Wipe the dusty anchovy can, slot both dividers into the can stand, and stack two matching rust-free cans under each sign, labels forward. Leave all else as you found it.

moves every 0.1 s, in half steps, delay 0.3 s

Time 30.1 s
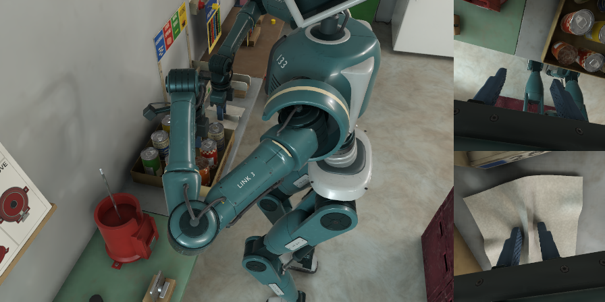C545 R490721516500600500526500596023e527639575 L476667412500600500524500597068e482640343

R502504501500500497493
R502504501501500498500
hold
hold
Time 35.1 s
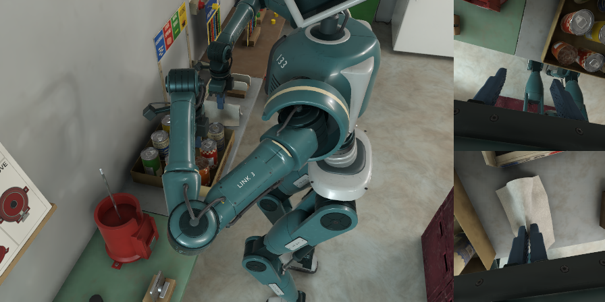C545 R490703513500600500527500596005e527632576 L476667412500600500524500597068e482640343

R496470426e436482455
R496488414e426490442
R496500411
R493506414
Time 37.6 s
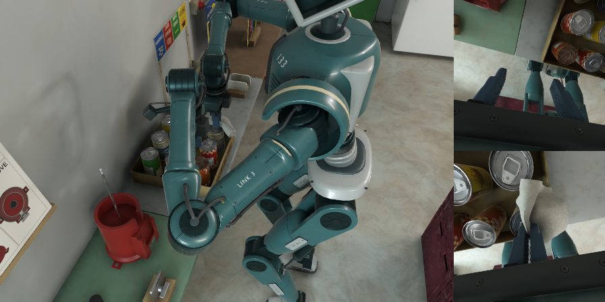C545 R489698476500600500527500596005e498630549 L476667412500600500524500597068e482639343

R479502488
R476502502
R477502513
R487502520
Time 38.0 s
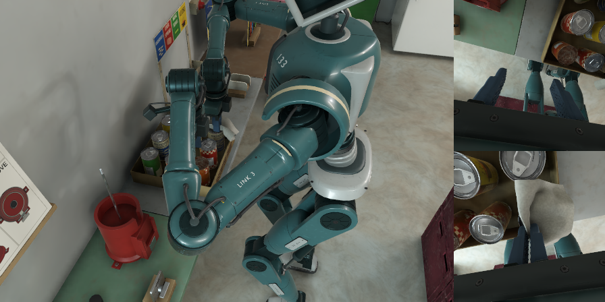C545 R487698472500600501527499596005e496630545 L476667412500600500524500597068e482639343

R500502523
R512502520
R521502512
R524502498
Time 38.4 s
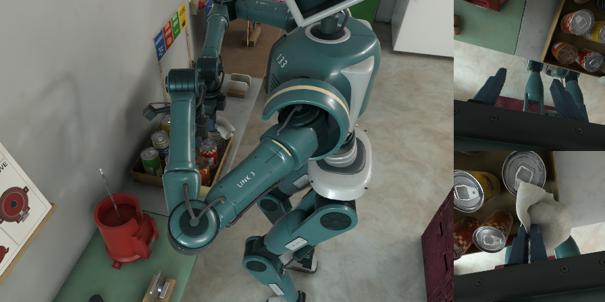C545 R484698476500600500527500596005e498630548 L476667412500600500524500597068e482639343

R523502487
R513502480
R501502476
R488502480
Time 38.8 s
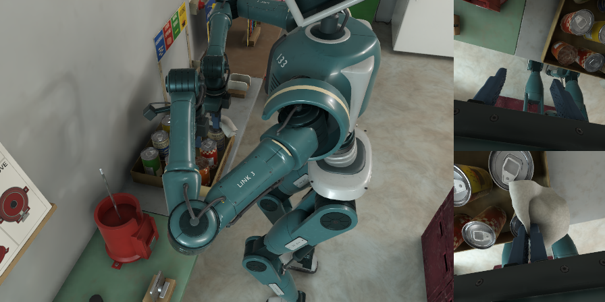C545 R489698476500600500527500596005e498630549 L476667412500600500524500597068e482639343

R479502488
R476502502
R479502511
R487502520
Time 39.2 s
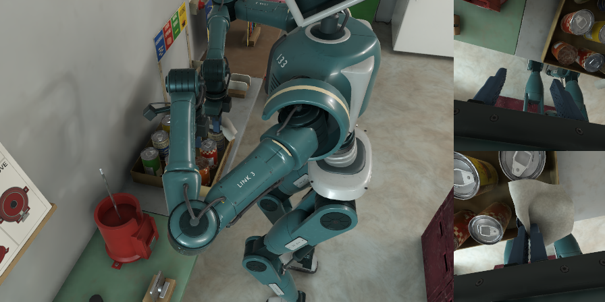C545 R487698473500600501527499596005e496630545 L476667412500600500524500597068e482639343

R500502523
R512502517
R521502512
R524502498
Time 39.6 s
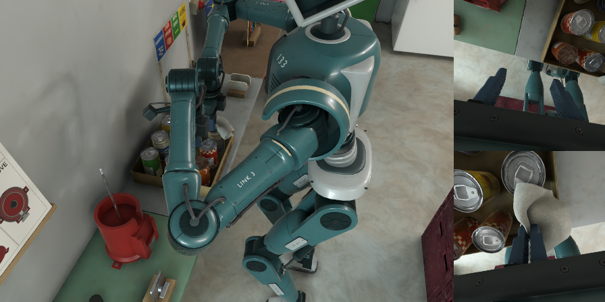C545 R484698476500600500527500596005e498630548 L476667412500600500524500597068e482639343

R523502487
R513502480
R502504478
R491504485
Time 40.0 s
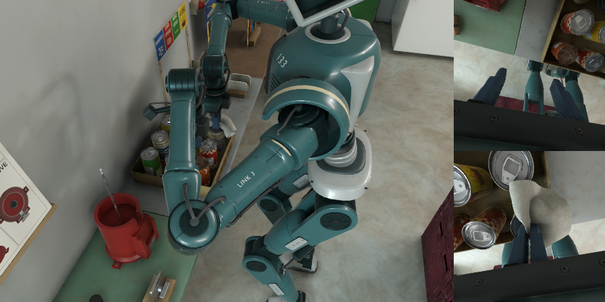C545 R489698476500600500527500596005e498630549 L476667412500600500524500597068e482639343

R482502497
R484502501
hold
hold
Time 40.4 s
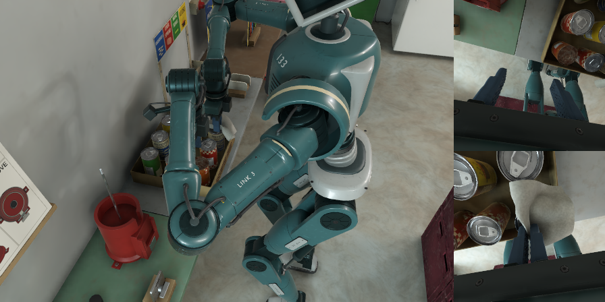C545 R487698474500600501527499596005e497631546 L476667412500600500524500597068e482639343

hold
hold
R502486504493500502500 L503506515500508500500e490494510
R504470511486500505500 L507512533500518500500e477488523
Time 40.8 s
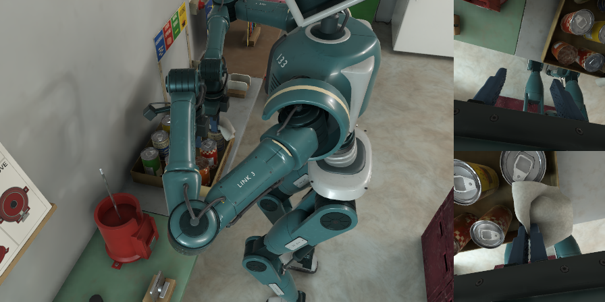C545 R486698474500600500527500596005e497631546 L476667412500600500524500597068e482639343

R508456522478502506500 L510520559500530500500e461484543
R509448527466504504500 L514528579500540500500e448480564
R504458541450508502500 L516534596500550500500e441476586
R501472551436514501500 L519538603500554500500e443490600
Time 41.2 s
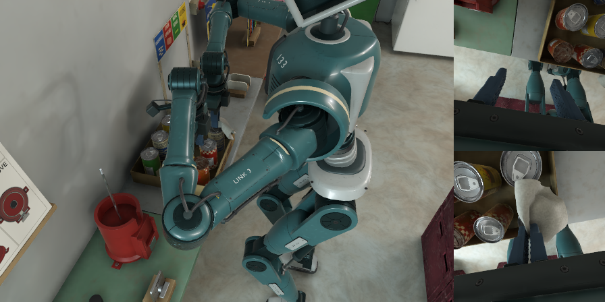C545 R487692476498600491527510596005e502629554 L477670419501600500536500593068e477637348

R499478560426520501500 L519540609500556500500
R494480564422526503500 L521540610502558501500
R491480564425528505500 L523542611502558501500
R489480563434528507500 L521542610500558500500
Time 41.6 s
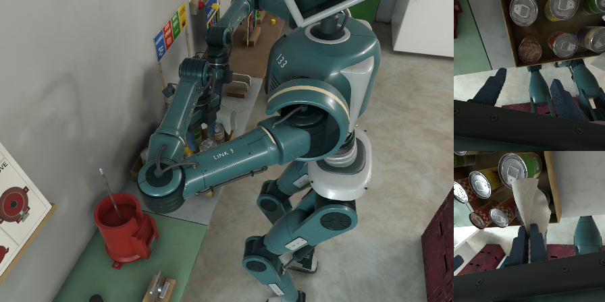C545 R488685486493585448536551578005e531636578 L481678442501600499570500571068e464636370

R489486550449524506500 L519538603500554500500
R493492532468516505500 L517532589502546501500
R496494515483508502500 L513526568503536500500
R499498504 L508516545503524500500
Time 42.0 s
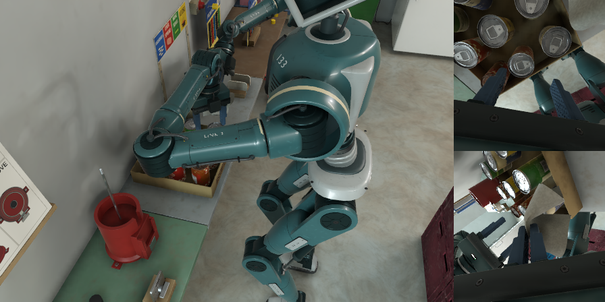C545 R486681499476551417545581537005e561640585 L485687465500600499593500535068e460640396

L503508522
R501500498500500500500 L499502507500502500500
hold
hold
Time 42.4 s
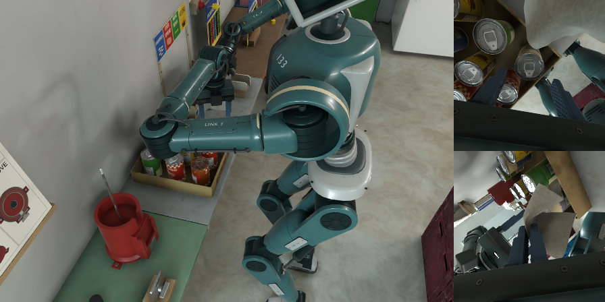C545 R485680501472544415545584529005e564639585 L488691476500600500599500517068e461642406

hold
hold
hold
L498516499
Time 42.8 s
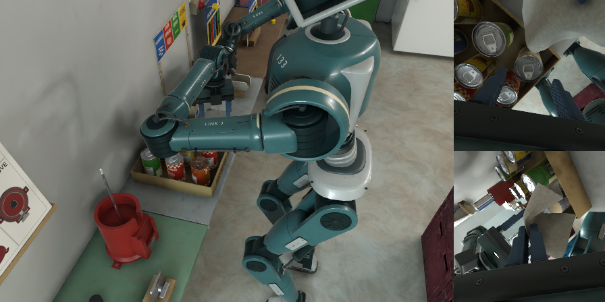C545 R485680501472544415545584529005e564639585 L488691476500600500599500517068e461642406

L500532497
L500546497
L498552499
L498548499
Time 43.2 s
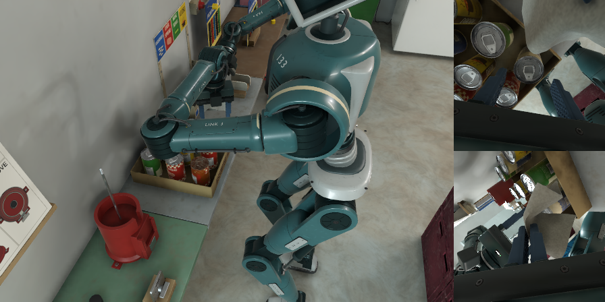C545 R485680501472544415545584529005e564639585 L487694476500600500599500517068e461644406

L500538500
L500518500
hold
L500500500
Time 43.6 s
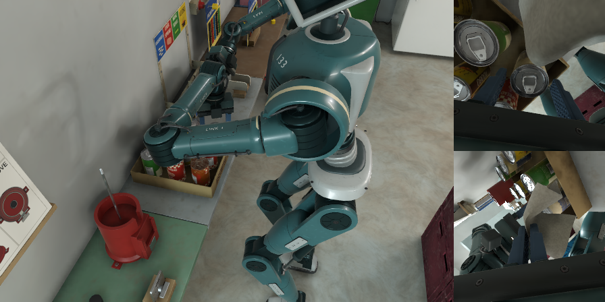C545 R485680501472544415545584529005e564639585 L487705476500600500599500517068e462648405

L500500500500502500474
hold
hold
hold
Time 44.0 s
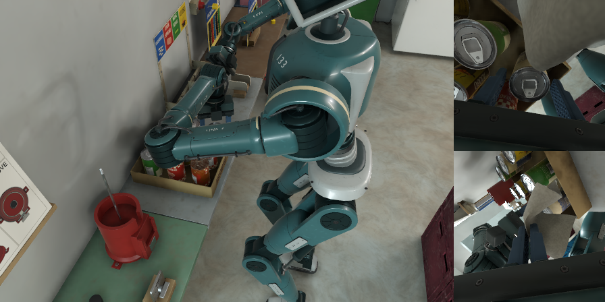C545 R485680501472544415545584529005e564639585 L487705476500600500599500516067e462649405

hold
hold
hold
hold
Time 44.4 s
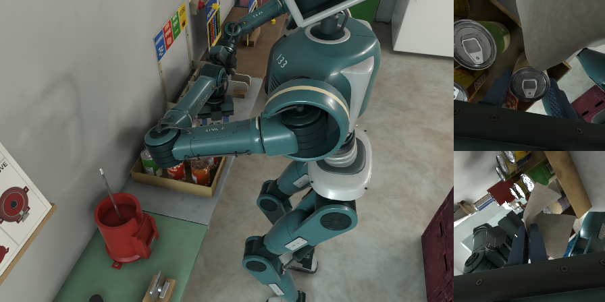C545 R485680501472544415545584529005e564639585 L487705476500600500599500516053e462649405

hold
L500484500
L500466500500502500500
L499442502500504500500
L496424502500506500500
L488418506500506500500
R498500499499502502500 L478422508500508500500
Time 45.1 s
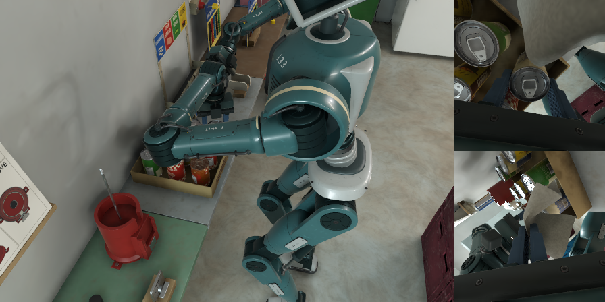C545 R485680501472544415545584529005e564639585 L487700476500600500599500515053e461645405

R493498487492504504500 L465428513500510500500
R487496475484506508500 L455432518500510500500e498452509
R481494462479506511500 L459448517500508500500e498450503
R478492457476508512500 L471468511e501464506
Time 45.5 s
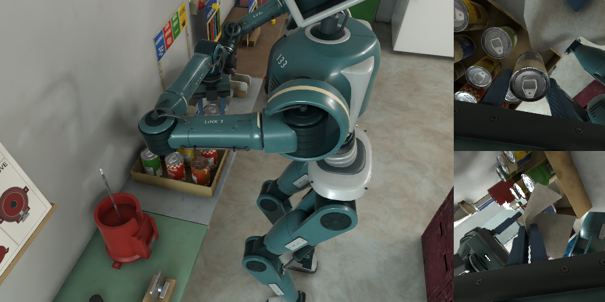C545 R485680501471543415545585528005e563640585 L483683477500600500600500509053e460635406

R481494460479510511500 L485484506e500482500
R485494471483508509500
R491496483488504506500 L500498500
R496500495
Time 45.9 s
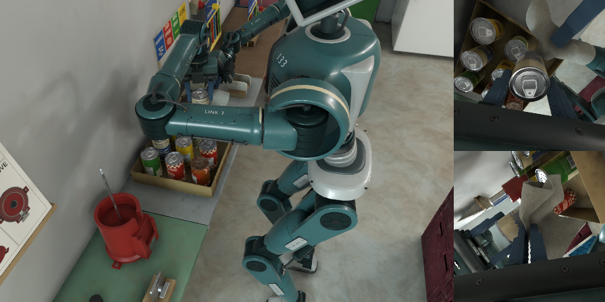C545 R481679492464526411539591511005e560647583 L475673480500600500600500505053e460628407

hold
hold
hold
hold
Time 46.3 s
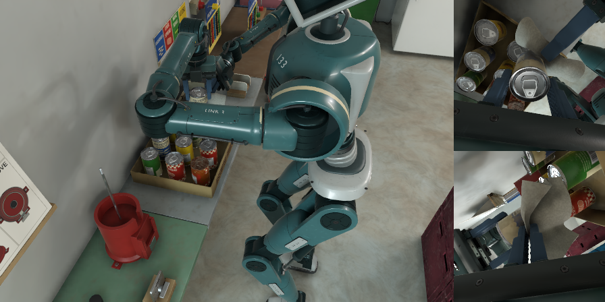C545 R479678489460519410536593504005e559650583 L475673480500600499600500505053e460627407

R501498498
hold
hold
hold
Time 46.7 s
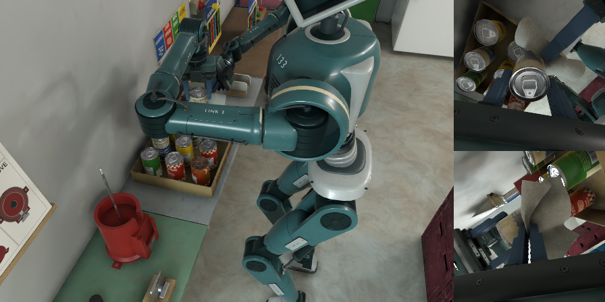C545 R479678489460519410536593504005e559650583 L475673480500600500600500505053e460627407

hold
R500500497
R498500496
R496500495
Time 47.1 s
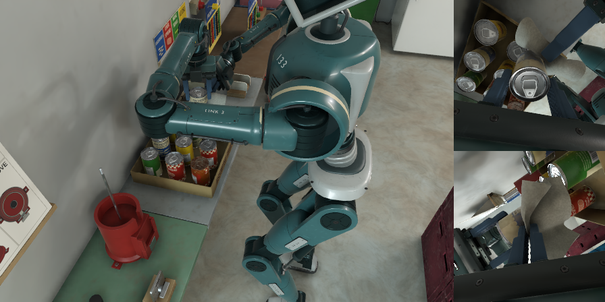C545 R479678489460519410536593504005e559650583 L475673480500600500600500505053e460627407

R498500496
R498500496
R500500497
hold
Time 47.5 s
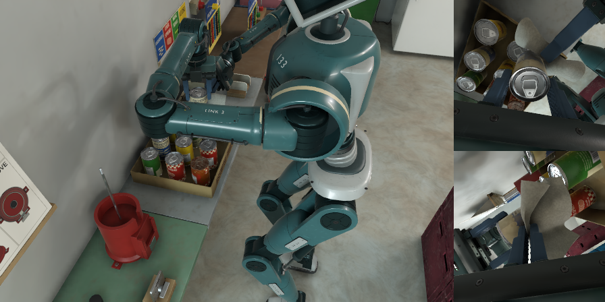C545 R479678489460519410536593504005e558650583 L475673480500600499600500505053e460627407

hold
hold
hold
R498498499
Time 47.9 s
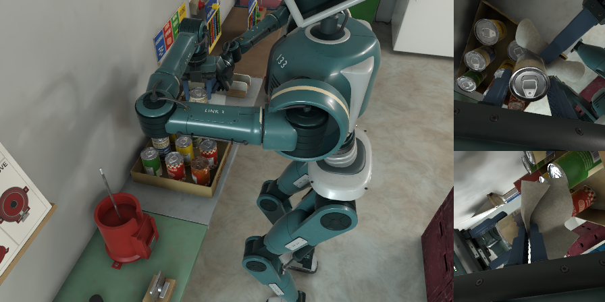C545 R479678488461519410536593504005e558650582 L475673480500600499600500505053e460627407

hold
L502506501
L502528501501496498500
L502538501501492498500
R498500496 L500510500500488500500
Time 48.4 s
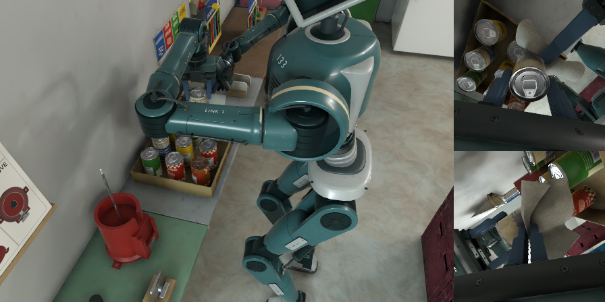C545 R479678488461519410536593504006e558650582 L475673480500600499600500505053e460628407

L502472501502488501500
R501498498 L502454501503488500500
R500500500 L502460501501488498500
R498500499 L500494500500488500500
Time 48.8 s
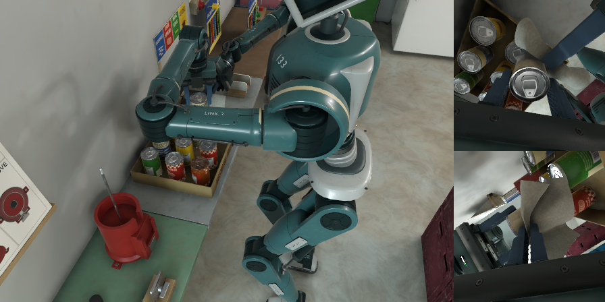C545 R479678488461519410536593504005e558650582 L475677480500600499599500512053e460629407

L500528500500490500500
L500544500501490498500
R498500499 L500536500500488500500
L502504501500488500500
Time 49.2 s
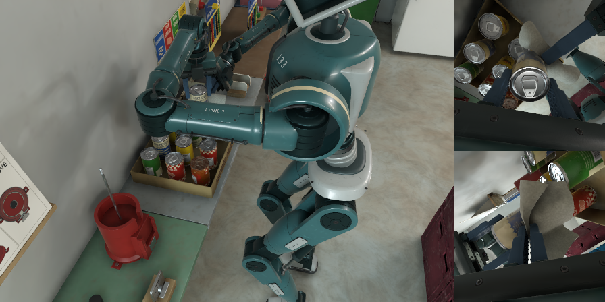C545 R479678488461519410536593504005e558650582 L475673480500600500598500520053e460628407

R500498497 L502468501502488501500
L502454501502488501500
L502458501501490498500
R498502499 L502488501501490498500
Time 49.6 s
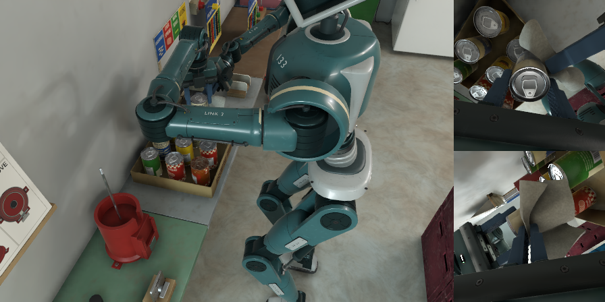C545 R479678488460519410536593504005e558650582 L475677480500600499596500528053e460629407

L500512503500480500500
L502514501501450498500
L502504501503420500500
R500498497 L502500501503406500500
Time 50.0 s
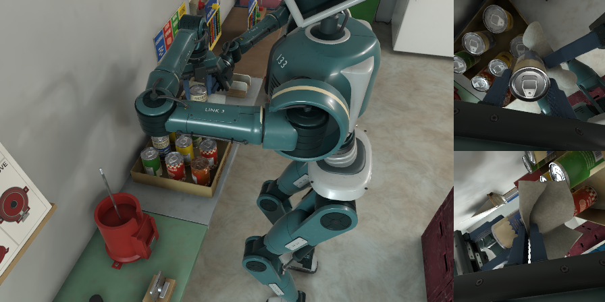C545 R479678488461519410536593504005e558651582 L475672480500600500593501537053e460627407

L500498503503404500500
L499498502503406500500
L500498500503404500500
R500500497 L502498501501404498500
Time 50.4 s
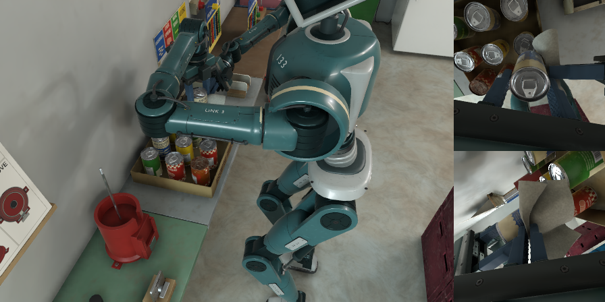C545 R479678488460519410536593504005e558651582 L476673480500600500555500584053e460627407

L502504501501412498500
R498500499 L499526502502434501500
L499538502502456501500
L502508501501466498500
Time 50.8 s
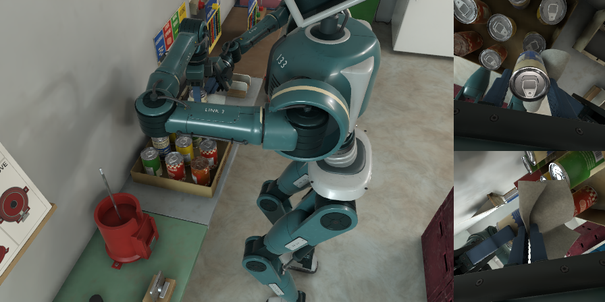C545 R479678488460519410536593504005e557651582 L476673480500600500486500599053e460626407

L502472501501470498500
R500500497 L502454501500470500500
L502460501500470500500
L502494501502470501500
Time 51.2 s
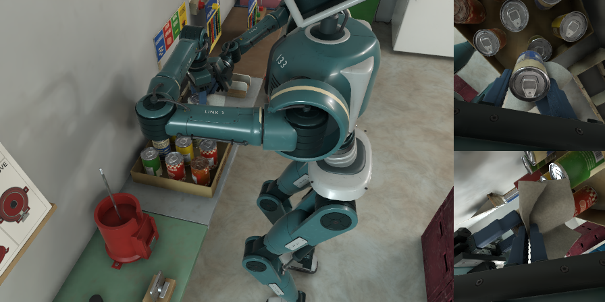C545 R478678488461519410536593504005e557651582 L475677480500600500453500588053e460627407

L500526500503470500500
L500542500501470498500
L499536502501470498500
L502502501500470500500
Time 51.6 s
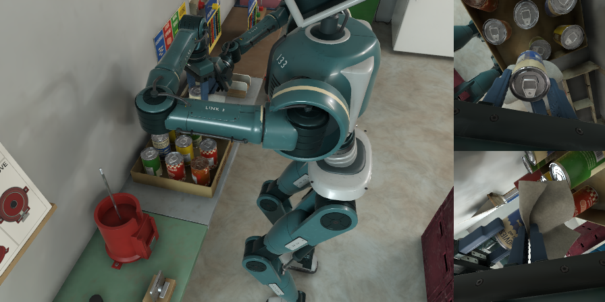C545 R478678487460519410536593504005e557651582 L476673480499600500434500575053e460626407

L502468501502468501500
R500500497 L502452501502468501500
L502460501501470498500
L500494503501470498500
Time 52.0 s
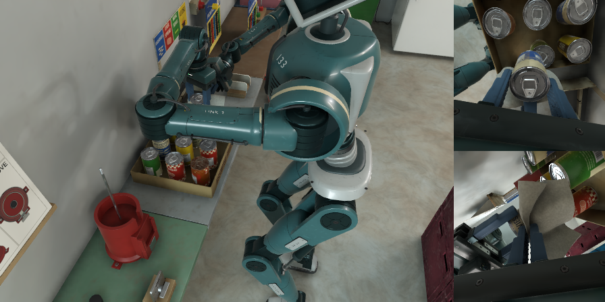C545 R478678487460519410536593504005e557651582 L475677480500600500418500557053e460627407

R498500499 L500526503501470498500
L502542501501470498500
L500536500502470501500
L502502501502470501500
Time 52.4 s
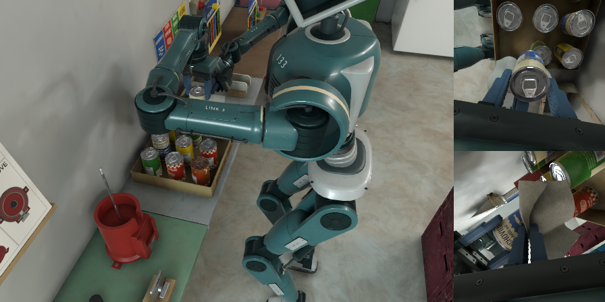C545 R478678487460519410536593504005e557651582 L475673480500600499407500536053e460626407

L502468501501470498500
L502454501501470498500
R500500497 L502460501502470501500
L500494503502468501500
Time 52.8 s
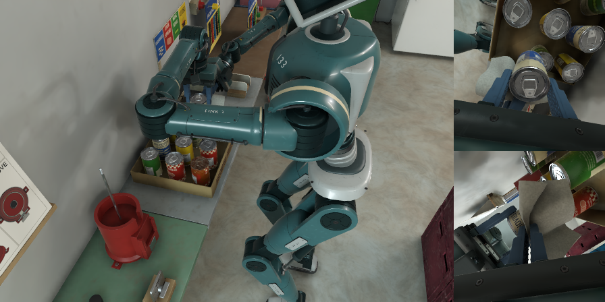C545 R478678487460519410536593504005e557651582 L475677480500600500401500513053e460626407

L500526503501468498500
L502542501501470498500
L502534501501470498500
L502496501501470498500
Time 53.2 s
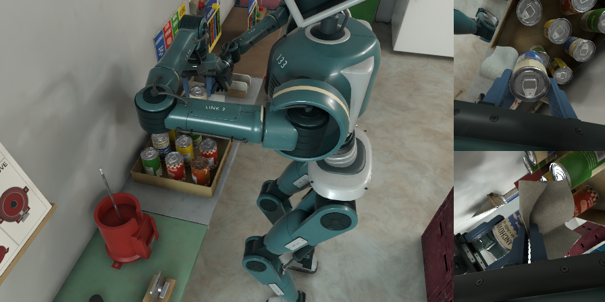C545 R478678487460519410536593504005e557651582 L475673480499600500401499489053e460625407

R498498496499500502490 L502466501502462501500
R501498496 L500470503502438501500
R501500498500500500500 L500486503503416500500
L500494503503408500500
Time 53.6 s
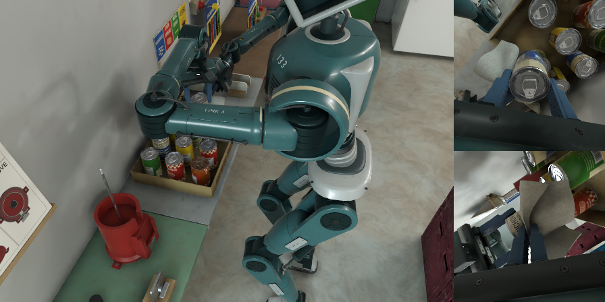C545 R478678487460519410536593504005e557651582 L475676480500600500406500465053e460625407

L502498501503406500500
L502498501503404500500
L502498501503402500500
L502498501503404500500
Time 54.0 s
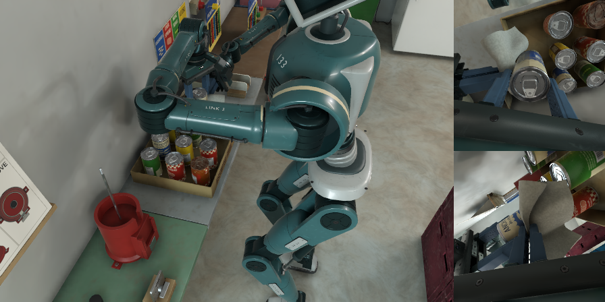C545 R478678487460519410536593504004e557651582 L475673480499600499444499417053e460624407

L500504503504414498500
L500526503503442500500
L500538503503474500500
L503508502501488498500
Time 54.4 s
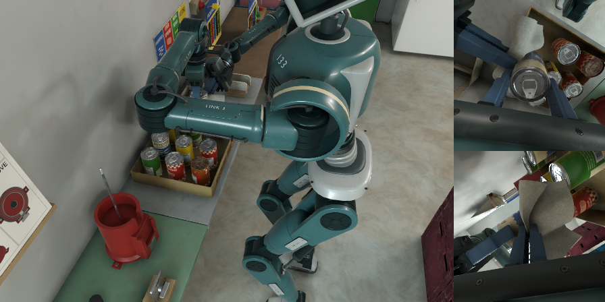C545 R478678487460519410536593504004e557651582 L475673480500600499514499401053e460623407

R500498497 L503470502501490498500
L502454504503488500500
L502460504503488500500
L502492504503490500500
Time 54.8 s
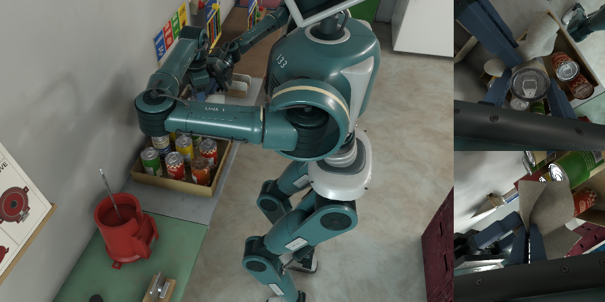C545 R478678487460519410536593504004e557651582 L475677480500600499535499406053e460624407

L502526504501490498500
L500542503501490498500
L502536501503490500500
R500498497 L503502502503490500500
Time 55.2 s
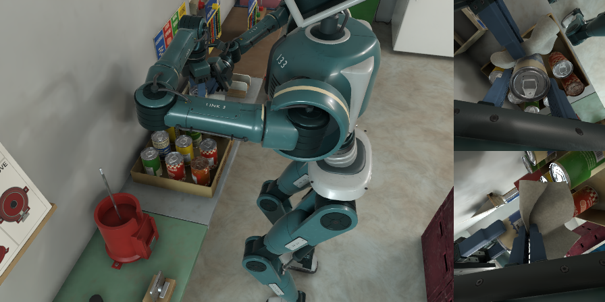C545 R479678488460519410536593504004e557651582 L475673480499600499543500410053e460623407

L503470502501490498500
L502452504501488498500
L502458504503488500500
L500486503503490500500
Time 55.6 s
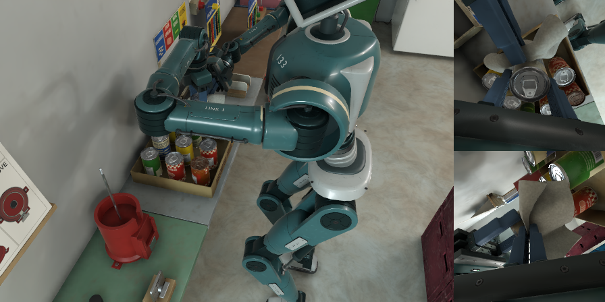C545 R478678488460519410536593504004e557651582 L475677480500600499551500414053e460624407

L500512503503492500500
L500514503
L503504502501498498500
hold
